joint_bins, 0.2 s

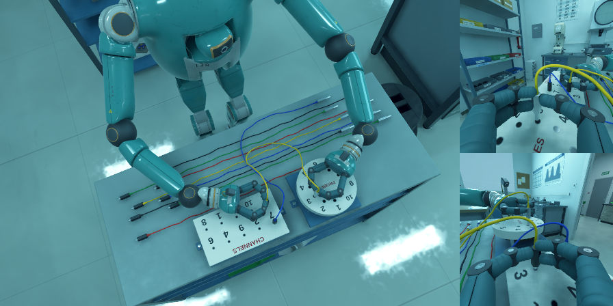R joints 57 36 -39 68 137 -34 -3, 646 -27 87, 43 90 -11, 90 -42 9, 4, tips 0 -13 130, 12 6 130, -12 10 131. L joints 60 40 -34 57 141 -46 -4, 684 109 124, 44 -89 -9, -90 -44 -8, 4, tips 0 12 130, 12 -8 130, -12 -11 132. Torso joints 457. Base. Camera 863 -158 1121, -37 8 -93, 37 93 -7

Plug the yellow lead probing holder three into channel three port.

127 126 129 125 128 126 126 0 128 128 128 128 128 128 128 128 128 127 126 129 125 128 126 125 0 128 128 128 128 128 128 128 128 128 128 128 128 128
